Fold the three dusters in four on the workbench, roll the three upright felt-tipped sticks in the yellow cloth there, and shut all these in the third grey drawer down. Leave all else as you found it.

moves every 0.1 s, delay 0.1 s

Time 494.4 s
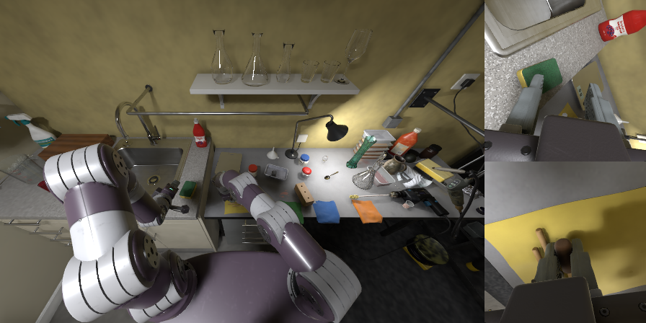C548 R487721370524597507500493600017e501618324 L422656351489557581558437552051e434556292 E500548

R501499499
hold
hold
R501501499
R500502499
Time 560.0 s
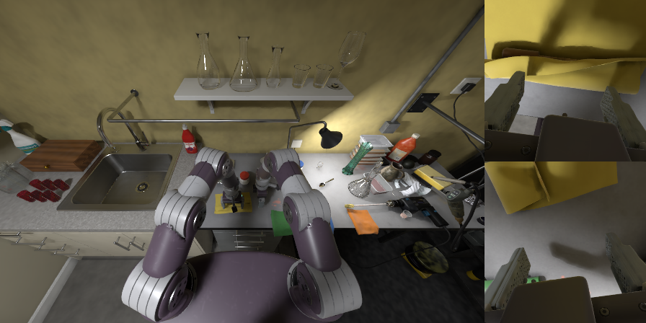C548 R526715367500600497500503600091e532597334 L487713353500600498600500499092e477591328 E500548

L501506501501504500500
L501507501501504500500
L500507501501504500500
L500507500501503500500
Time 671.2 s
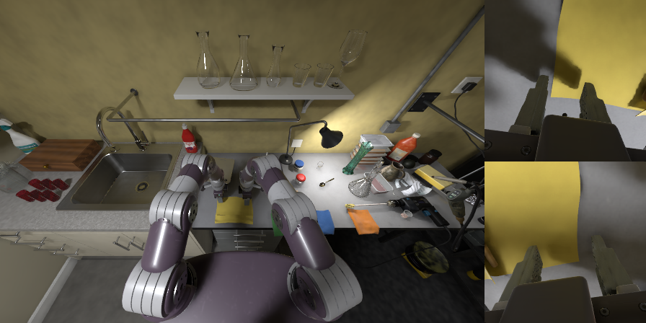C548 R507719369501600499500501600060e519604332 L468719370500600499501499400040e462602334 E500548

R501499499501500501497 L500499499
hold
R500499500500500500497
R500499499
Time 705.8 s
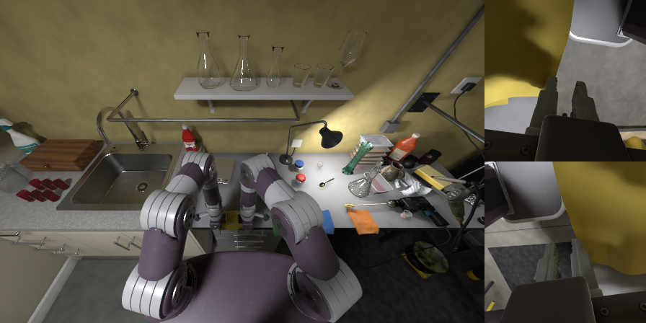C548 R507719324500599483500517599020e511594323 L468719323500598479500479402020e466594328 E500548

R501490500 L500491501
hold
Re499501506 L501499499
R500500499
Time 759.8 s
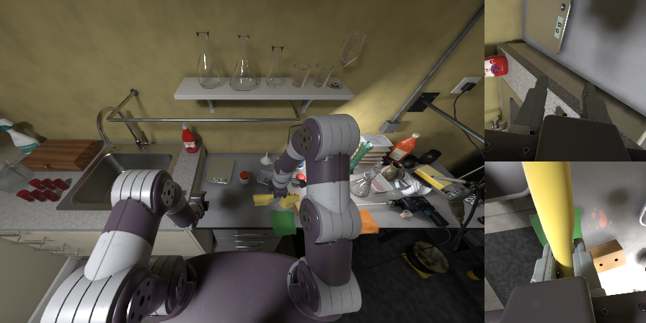C548 R539671344500600500500500600021e541552311 L453675348502567574499574433041e452569291 E500548

B499499500
B498499500
B497498500
B495497500
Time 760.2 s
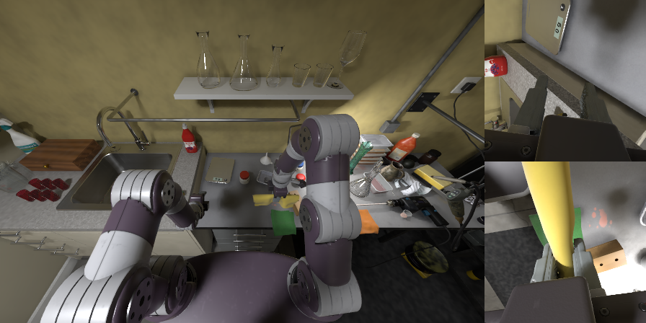C548 R539671344500600500500500600021e541552311 L453676348502567574499574433041e452569290 E500548

B494497500
B493496500
B492495500
B492495500
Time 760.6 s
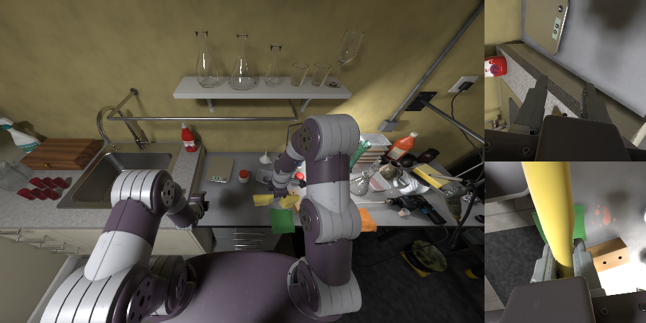C548 R539671344500600500500500600021e541552311 L453675348502567574499574433041e452569290 E500548

B492495500
B491495501
B491495501
B492495500
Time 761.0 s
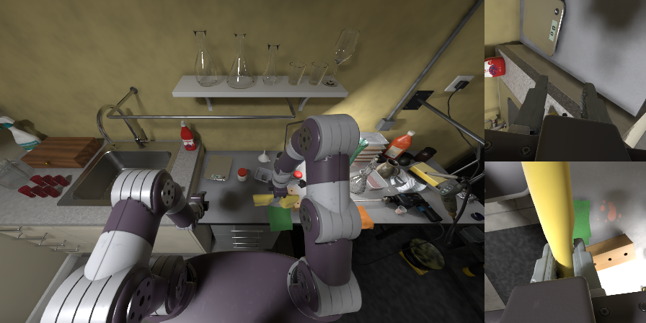C548 R539671344500600500500500600021e541552311 L453676348502567574499574433041e452569290 E500548

B492496500
B493496500
B494496500
B495497500
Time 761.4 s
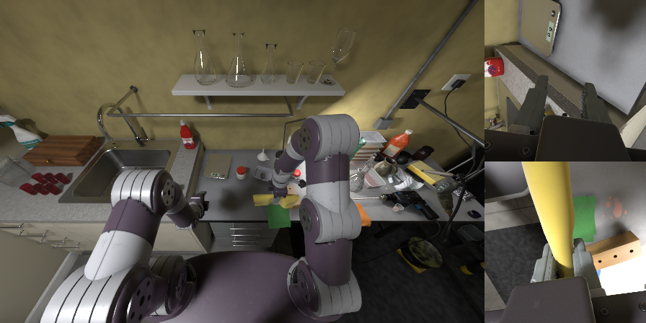C548 R539671344500600500500500600021e541552311 L453675348502567574499574433041e452569291 E500548

hold
L500499499 B498499500
hold
hold
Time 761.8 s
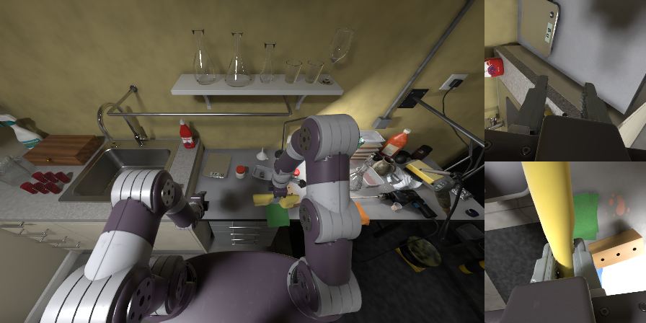C548 R539671344500600500500500600021e541552311 L453675348502567574499574433041e452569291 E500548

B498499500
B496498500
B495497500
B494496500
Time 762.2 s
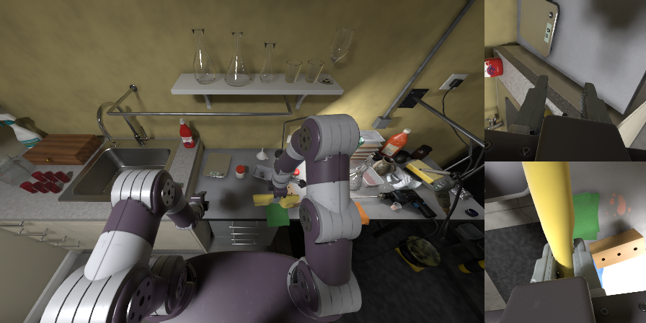C548 R539671344500600500500500600021e541552310 L453676348502567574499574433041e452569290 E500548

B493496500
B492496500
B492495500
B492495500
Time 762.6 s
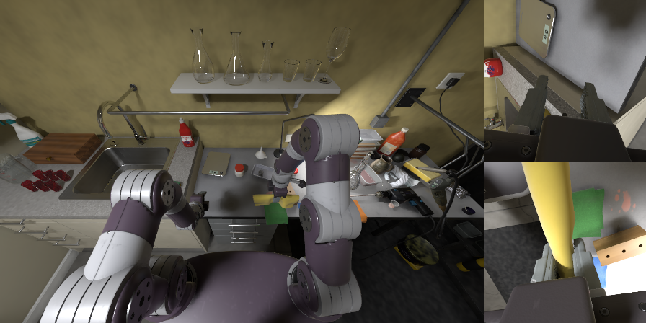C548 R539671344500600500500500600021e541552311 L453675348502567574499574433041e452569290 E500548

B491495501
B491495501
B492495500
B493495500
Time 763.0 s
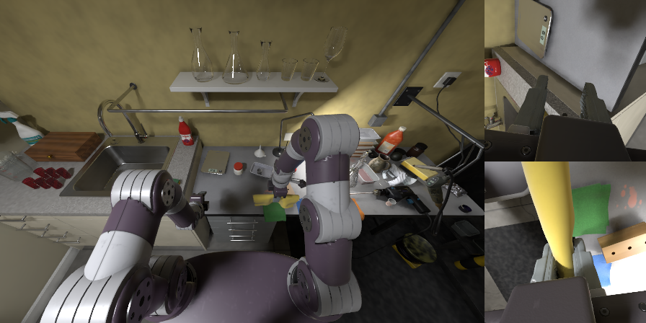C548 R539671344500600500500500600021e541552311 L453675348502567574499574433041e452569290 E500548

B493496500
B494497500
B496497500
B497498500
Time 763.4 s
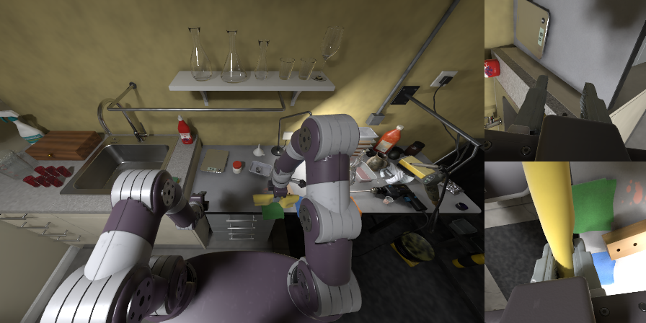C548 R539671344500600500500500600021e541552311 L453675348501567574499574433041e452569291 E500548

hold
hold
B499499500
B497498500
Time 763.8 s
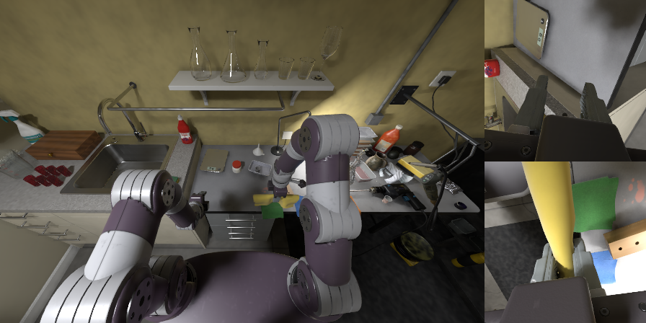C548 R539671344500600500500500600021e541552311 L453675348502567574499574433041e452569291 E500548

B496498500
B495497500
B494496500
B493496500
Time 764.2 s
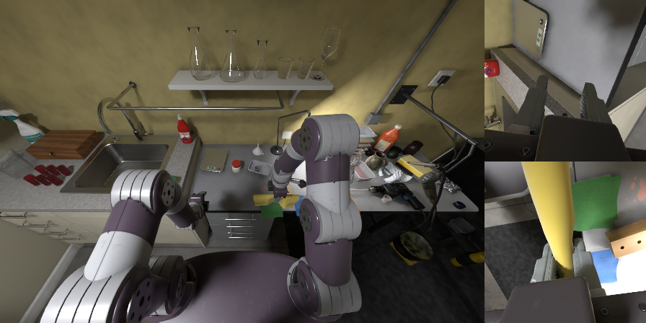C548 R539671344500600500500500600021e541552311 L453675348502567574499574433041e452569290 E500548

B492496500
B491495501
B491495501
B491495500
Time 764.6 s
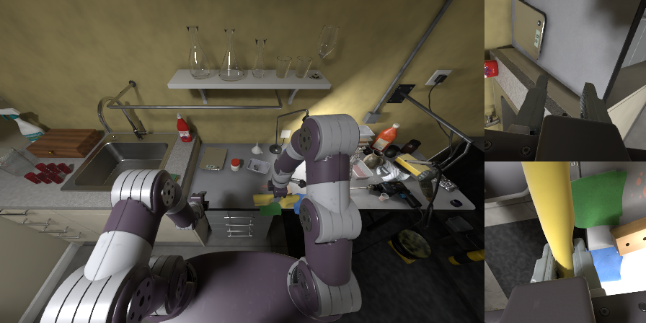C548 R539671344500600500500500600021e541552311 L453675348502567574499574433041e452569290 E500548

B492495500
B492495500
B493495500
B493496500
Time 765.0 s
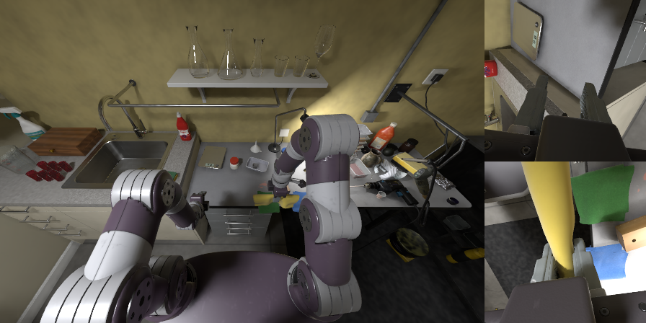C548 R539671344500600500500500600021e541552311 L453675348502567574499574433041e452569291 E500548

B494497500
B496498500
B497498500
hold
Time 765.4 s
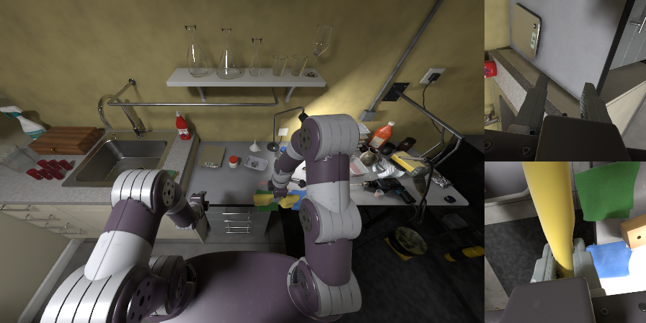C548 R539671344500600500500500600021e541552312 L453675348502567574499574433041e452569291 E500548

hold
B499500500
B497499500
B496497500
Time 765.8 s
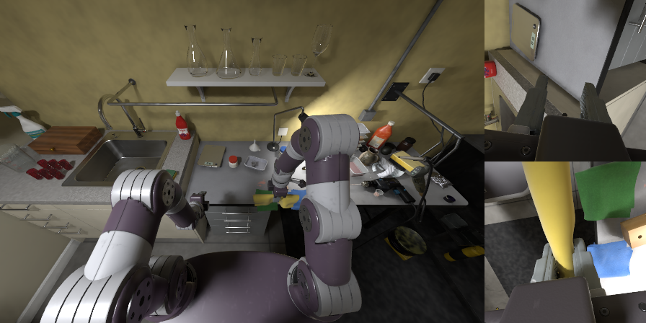C548 R539671344500600500500500600021e541552311 L453675348502567574499574433041e452569290 E500548

B495497500
B494496500
B493496500
B492495501
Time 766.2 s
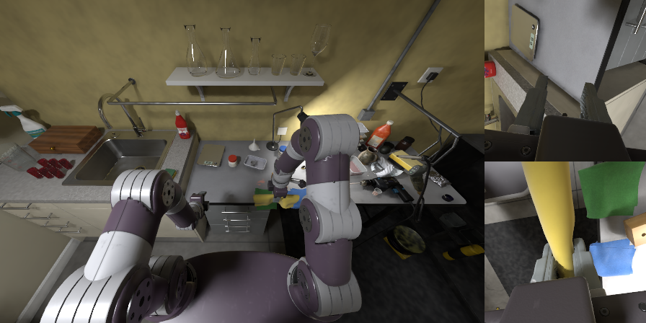C548 R539671344500600500500500600021e541552311 L453675348502567574499574433041e452569290 E500548

B491495501
B491495500
B492495500
B492495500
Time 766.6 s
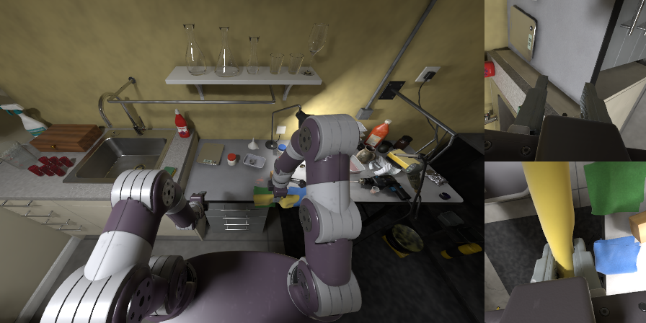C548 R539671344500600500500500600021e541552311 L453675348502567574499574433041e452569291 E500548

B492495500
B492496500
B493496500
B494496500
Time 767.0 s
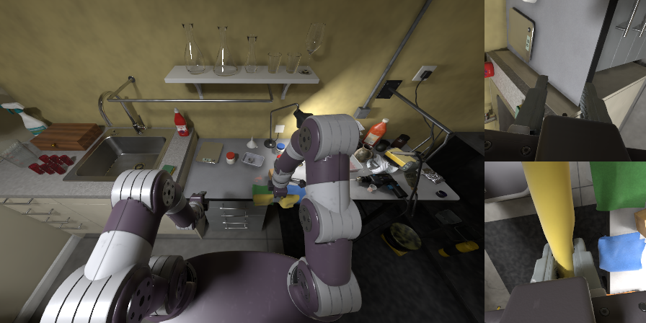C548 R539671344500600500500500600021e541552311 L453675348502567574499574433041e452569290 E500548

B495497500
hold
B498499500
hold
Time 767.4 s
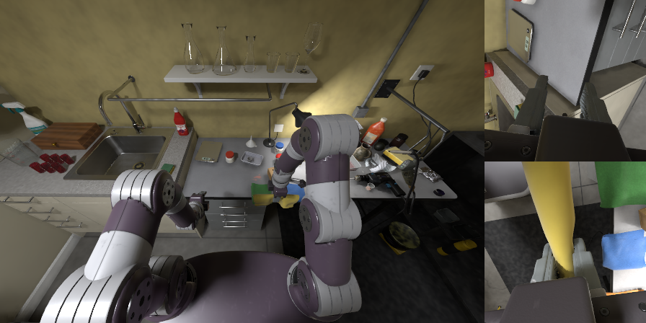C548 R539671344500600500500500600021e541552312 L453675348501567574499574433041e452569291 E500548

hold
B498499500
B496498500
B495497500
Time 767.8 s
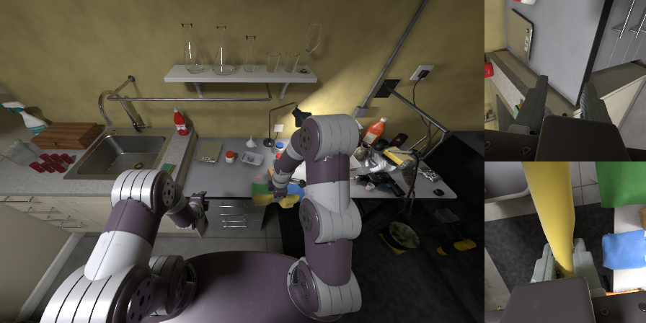C548 R539671344500600500500500600021e541552311 L453676348502567574499574433041e452569290 E500548

B494496500
B493496500
B493496501
B492495501
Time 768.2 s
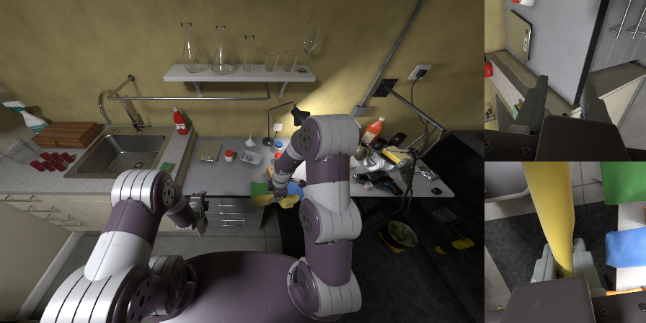C548 R539671344500600500500500600021e541552311 L453675348502567574499574433041e452569290 E500548

B491495500
B491495500
B491495500
B492495500
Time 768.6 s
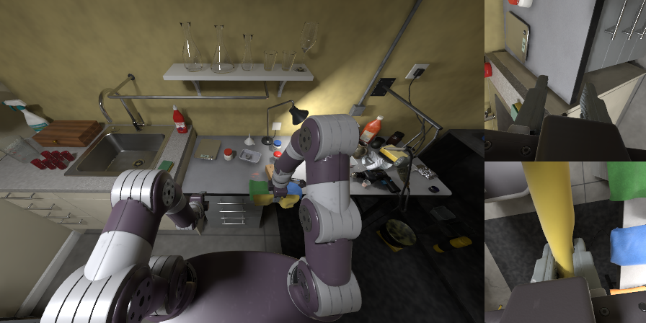C548 R539671344500600500500500600021e541552311 L453675348502567574499574433041e452569290 E500548

B493495500
B493496500
B494497500
B495497500
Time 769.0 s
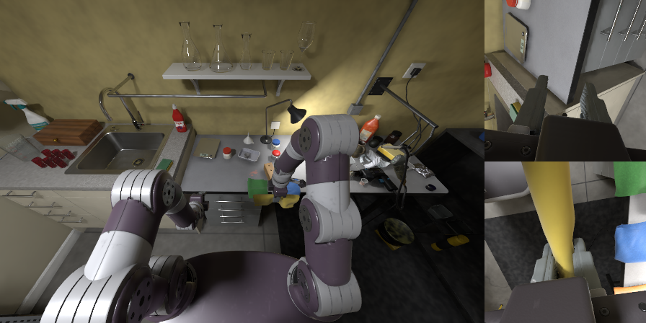C548 R539671344500600500500500600021e541552311 L453675348502567574499574433041e452569291 E500548

B496498500
B498499500
hold
B499499500
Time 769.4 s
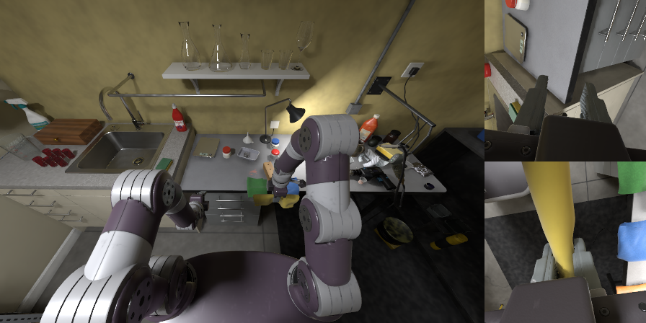C548 R539671344500600500500500600021e541552312 L453675348502567574499574433041e452569291 E500548

B498498500
B496498500
B495497500
B494496500
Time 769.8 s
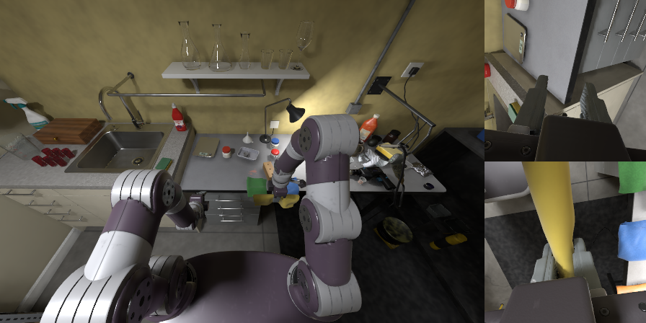C548 R539671344500600500500500600021e541552310 L453676348502567574499574433041e452569290 E500548

B492496501
B492496501
B492495500
B491495500
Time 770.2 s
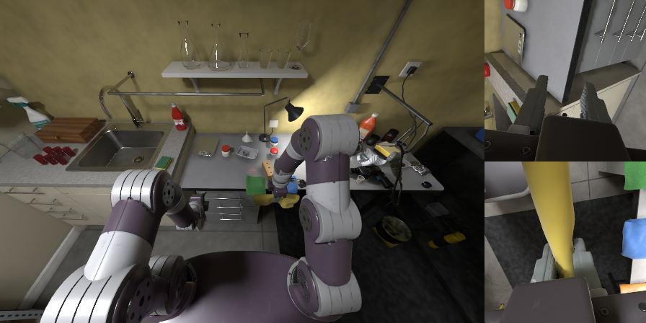C548 R539671344500600500500500600021e541552311 L453675348502567574499574433041e452569291 E500548

B491495500
B492495500
B493496500
B494496500
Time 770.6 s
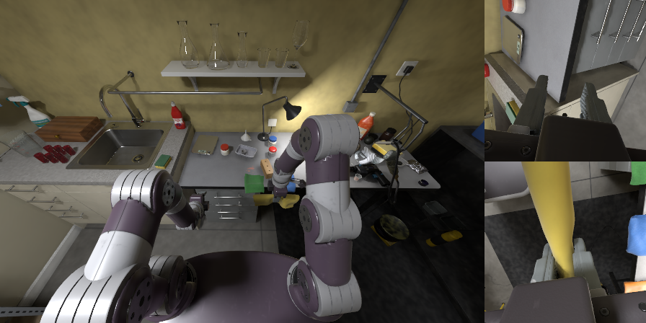C548 R539671344500600500500500600021e541552311 L453675348502567574499574433041e452569291 E500548

B495497500
B497498500
hold
hold
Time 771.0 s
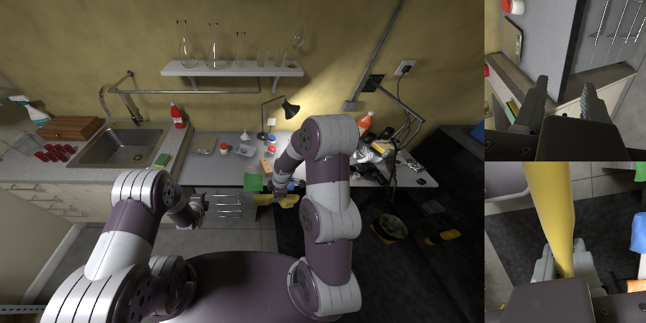C548 R539671344500600500500500600021e541552311 L453675348502567574499574433041e452569291 E500548

hold
hold
hold
hold
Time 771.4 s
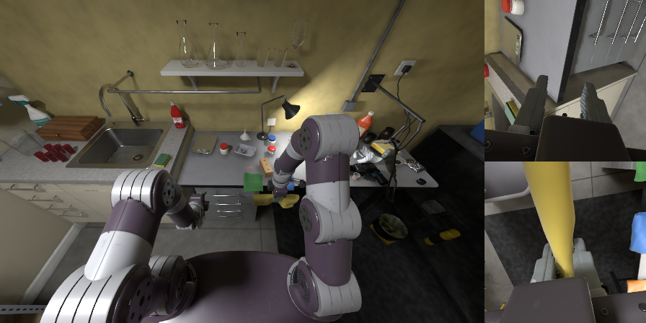C548 R539671344500600500500500600021e541552311 L453675348502567574499574433041e452569290 E500548

hold
hold
hold
hold
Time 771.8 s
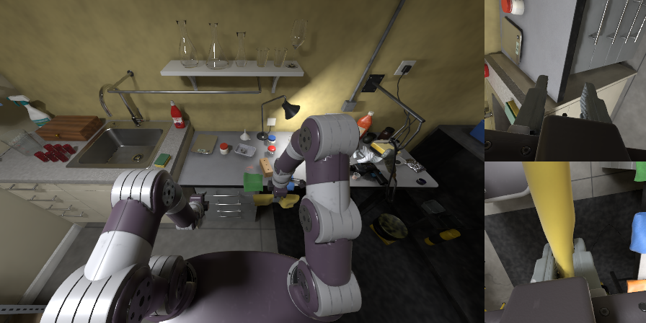C548 R539671344500600500500500600021e541552311 L453675348502567574499574433041e452569291 E500548

hold
hold
R500500499 L500500499
R500502499e500503500 L500502499e500503500
R500506499e500507500 L500506499e500507500
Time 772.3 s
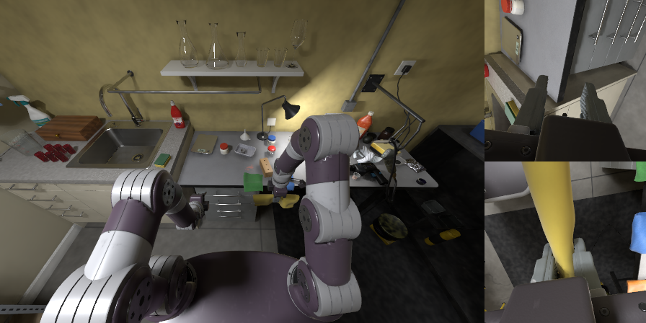C548 R539671344500600500500500600021e541552311 L453676348502567574499574433041e452569291 E500548

R500509499e500510499 L500509499e500510500
R500512499e500513499 L500512499e500513500
R500515499e500516500 L500515499e500516499
R500518499e500519500 L500518499e500519500
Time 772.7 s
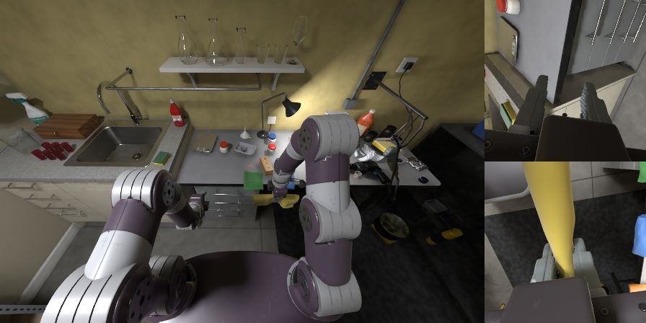C548 R539671344500600500500500600021e541551311 L453676348502567574499574433041e452568291 E500548

R500521499e500521501 L500521499e500522501
R500523499e500523502 L500523499e500524502
R500524499e500523503 L500524499e500525503
R500521499e500521501 L500521499e500522501
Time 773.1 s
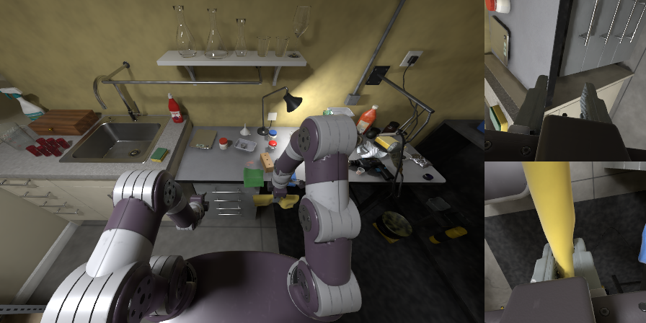C548 R539672344500600500500500600021e541551312 L453677348502567574499574433041e452569291 E500548

R501520499e500520500 L500520499e500521500
R501520499e500521500 L501520499e500521500
R500519499e500521500 L501519499e500520500
R500519499e500520500 L500519499e500520500
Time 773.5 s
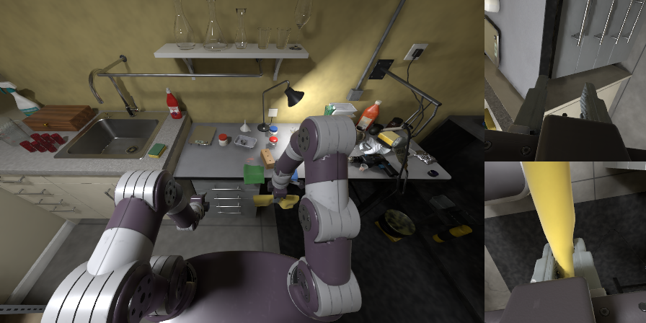C548 R539672344500600500500500600021e541552312 L453677348502567574499574433041e452569292 E500548

R500520499e500521501 L500520499e500521501
R500519499e500520500 L500519499e500520500
R500519499e500520500 L500519499e500520500
R500519499e500520500 L500519499e500520500
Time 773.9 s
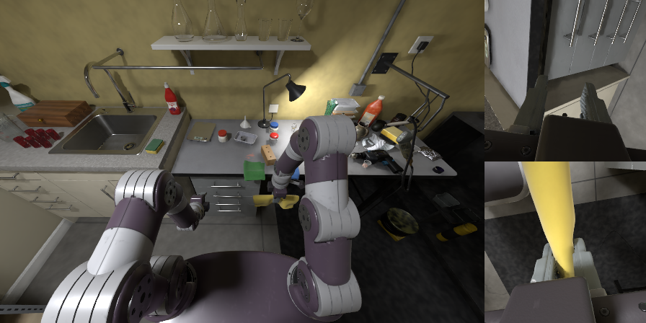C548 R539673344500600500500500600021e541552312 L453677348502567574499574433041e452569292 E500548

R500519499e500520500 L500519499e500520500
R500518499e500519499 L500518499e500519500
R500520499e500520500 L500520499e500521501
R500520499e500521500 L500520499e500521500
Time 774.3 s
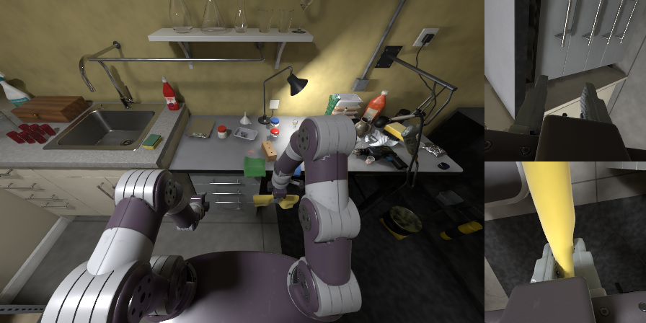C548 R539672344500600500500500600021e541552312 L453677348502567574499574433041e452569292 E500548

R500519499e500520499 L500519499e500520499
R500518499e500520499 L500518499e500520499
R500520499e500521501 L500520500e500521501
R500520499e500521501 L500520500e500521501
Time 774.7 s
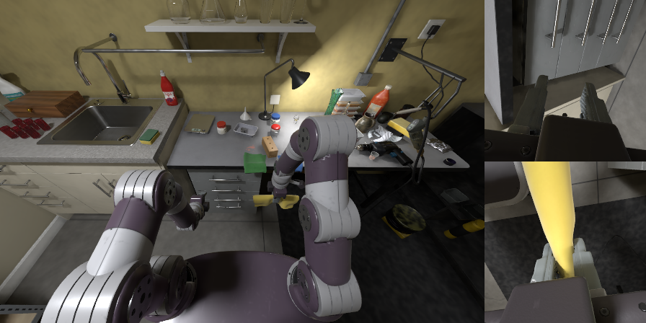C548 R539672344500600500500500600021e541552312 L453677348502567574499574433041e452569292 E500548

R500520499e500520500 L500520499e500520500
R500519499e500520499 L500519499e500520499
R500520499e500521500 L500520499e500521500
R500519500e500520500 L500519499e500520500
